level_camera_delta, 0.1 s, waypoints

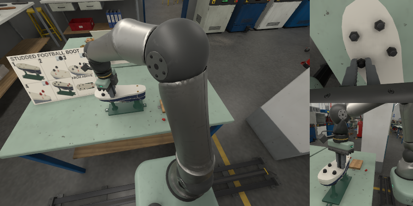R -217 452 409, -1 100 0, 15 0 99, 15. Camera 631, 0 79 61, 100 0 0

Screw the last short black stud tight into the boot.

R501500501499599500485
